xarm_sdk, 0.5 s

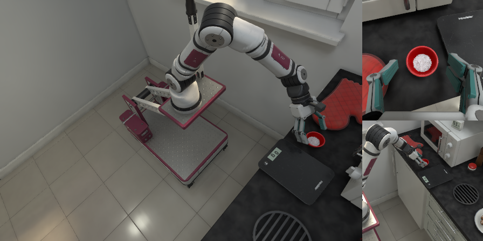R 878 144 52, 63 -18 -76, -27 -96 0, 93. Camera 894 -412 834, -50 29 -82, 70 70 -18
arm.set_servo_cartesian([877.7, 143.8, 52.4, -180.0, -40.9, -15.7])
arm.set_gripper_position(659)

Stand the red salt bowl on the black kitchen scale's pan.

arm.set_servo_cartesian([893.9, 140.9, 34.4, -180.0, -41.2, -15.7])
arm.set_gripper_position(622)
